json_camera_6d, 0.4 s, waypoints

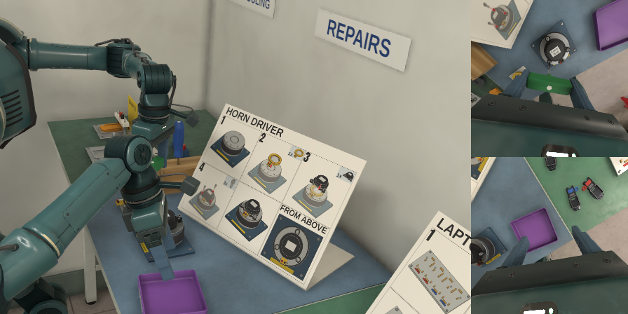R -121 179 924, 25 88 39, 10 38 -92, 85. L -184 27 1155, -9 90 42, -36 36 -86, 75. Base. Camera 707, 9 -90 -42
{"right": {"position": [-0.121, 0.179, 0.924], "rotation": [0.962, -0.272, -0.013, 0.095, 0.381, -0.920], "gripper": 0.085}, "left": {"position": [-0.184, 0.027, 1.155], "rotation": [0.929, 0.228, -0.292, -0.360, 0.365, -0.859], "gripper": 0.075}, "base": [0.000, 0.000, 0.000]}

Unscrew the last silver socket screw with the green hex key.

{"right": {"position": [-0.120, 0.179, 0.924], "rotation": [0.962, -0.272, -0.013, 0.095, 0.381, -0.920], "gripper": 0.085}, "left": {"position": [-0.185, 0.031, 1.157], "rotation": [0.929, 0.227, -0.292, -0.360, 0.365, -0.859], "gripper": 0.066}, "base": [0.000, 0.000, 0.000]}
